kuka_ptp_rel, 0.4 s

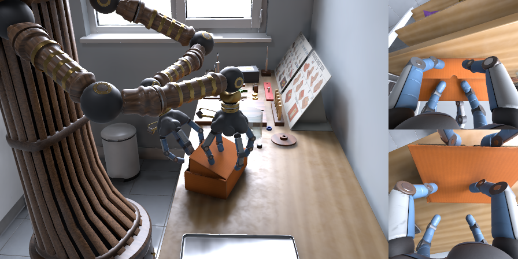R joints 23 67 -87 83 67 -90 14, 725 -31 124, -1 0 -100, 71 70 -1, 109, tips 0 -64 179, 64 0 178, 0 65 179, -65 0 179. L joints 31 65 -117 123 21 -89 56, 560 6 83, 55 -1 -84, -57 72 -39, 65, tips 0 43 179, 42 0 179, 0 -42 178, -42 0 179. Torso joints 381. Base. Camera 1074 -1091 799, -37 81 -45, 92 40 -3

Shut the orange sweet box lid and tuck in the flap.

R: PTP_REL {A1 0.13, A2 -0.35, A3 -0.22, A4 0.15, A5 -0.31, A6 0.19, A7 0.10}
R: GRIP(114.4)
R: SET_thumb({thumb_x 0.0, thumb_y -1.6, thumb_z -0.1})
R: SET_index({index_x 1.4, index_y -1.7, index_z 0.5})
L: PTP_REL {A1 -0.27, A2 -0.06, A3 -0.50, A4 0.25, A5 -0.96, A6 -0.61, A7 0.35}
L: GRIP(69.4)
L: SET_middle({middle_x 1.0, middle_y -1.0, middle_z 0.1})
L: SET_ring({ring_x -1.4, ring_y -0.2, ring_z 0.9})
